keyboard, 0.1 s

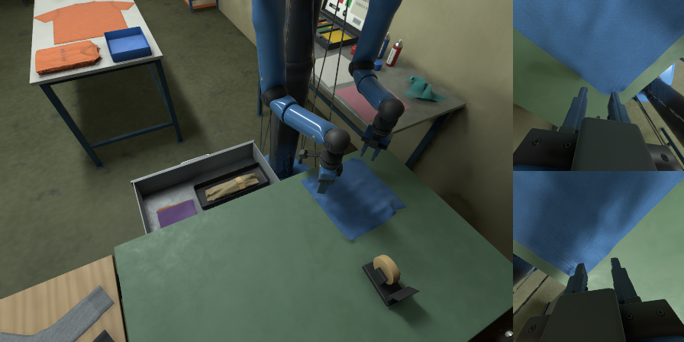R 246 774 560, 0 100 0, -17 0 -99, 38. L 460 783 718, 0 100 0, -84 0 55, 34. Base. Camera 1007, 1 78 63, 100 -2 0

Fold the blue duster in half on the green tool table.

R> d2 s4 q3 L> d1 r1 s2 q4
